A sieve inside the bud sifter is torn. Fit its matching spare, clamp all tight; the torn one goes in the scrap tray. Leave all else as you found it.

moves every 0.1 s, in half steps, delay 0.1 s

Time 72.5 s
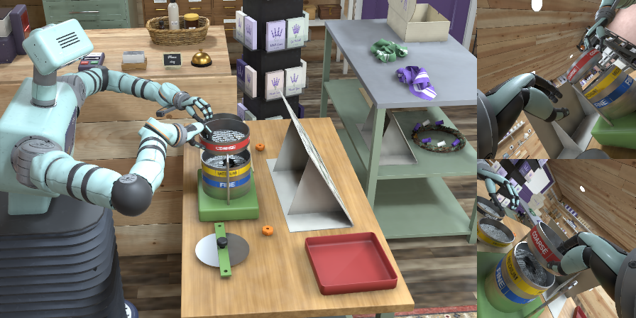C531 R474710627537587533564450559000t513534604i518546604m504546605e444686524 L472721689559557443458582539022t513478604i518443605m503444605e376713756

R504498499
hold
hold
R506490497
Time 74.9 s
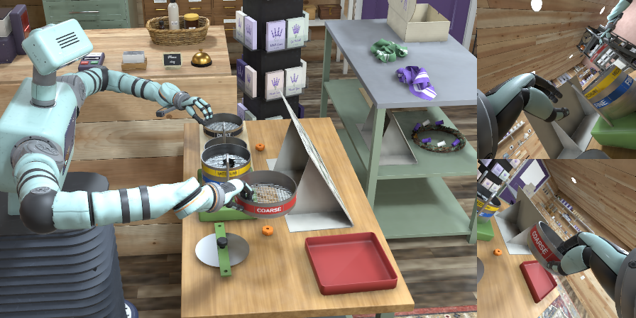C531 R502703537535588533565452559000t513534604i518546604m504546605e406675496 L472721689559558443458582539022t513478604i518443605m503444605e376713756

R519560454
R512582479e483544486
R507598496e479558488
R506604500e479564490
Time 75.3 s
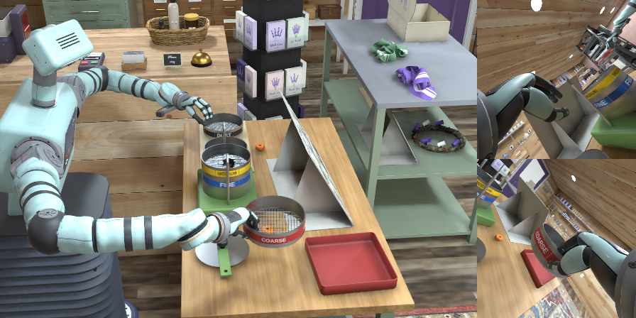C531 R505718528536587533565451559000t514534604i517546605m504545605e407687495 L472721688559558443458582539022t513478604i518443605m503444605e376713756

R504604499i500492497m500496498e477568495
R503606500e477580500
R504606499e477586506
R504598499e478580512
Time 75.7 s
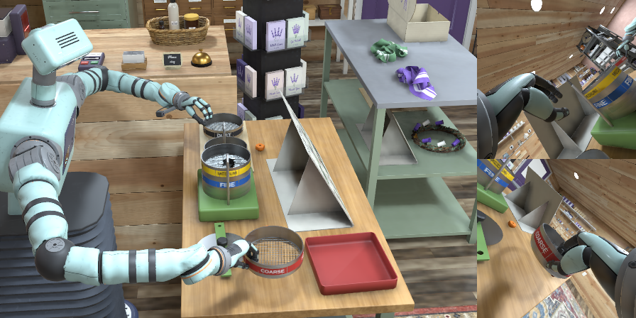C531 R504740528536587533565451559000t514534604i518546605m504545605e407706496 L472721688559558443458582539022t513478604i518443605m503444605e376713756

R504588499e478562512
R503568500e480540506
R503550500
R504532499
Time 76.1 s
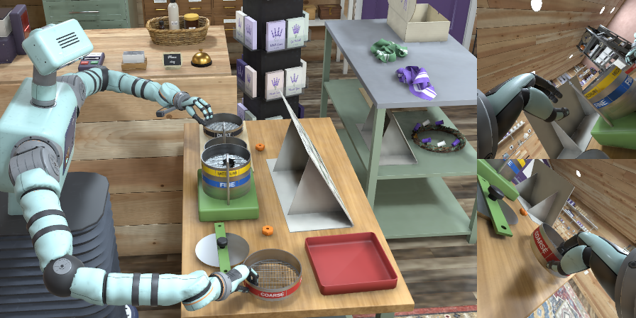C531 R504758528536587533565451559000t514534604i518546605m504545605e407722501 L472721688559558443458582539022t513478604i518443605m503444605e376713756

R504518499
R503510500
hold
Rt501515493
